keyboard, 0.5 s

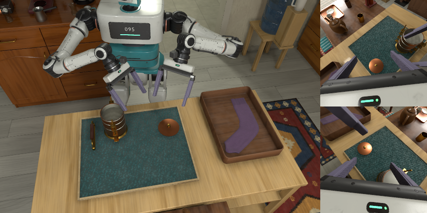R -118 895 795, 48 80 -36, -60 0 -80, 128. L 45 840 752, -26 80 -54, -90 0 43, 128. Base. Camera 1086, 0 77 64, 100 0 0

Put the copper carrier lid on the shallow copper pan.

R> d99 f50 s13 k1 q2 l1 x40 L> d113 r9 s8 i1 e1 l1
